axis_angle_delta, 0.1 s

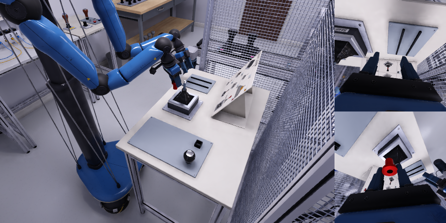R 497 109 212, 23 24 -94, -72 69 0, 38. L 506 399 126, 48 -17 -86, 33 95 0, 60. Base. Camera 686 -707 786, -20 70 -68, 96 28 0

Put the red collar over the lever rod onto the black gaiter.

right position: 2.0 4.4 1.5; rotation: 0.04 -0.13 0.99 3.5; gripper: 2.9
left position: 0.0 0.0 0.0
base: 0.0 0.0 0.0
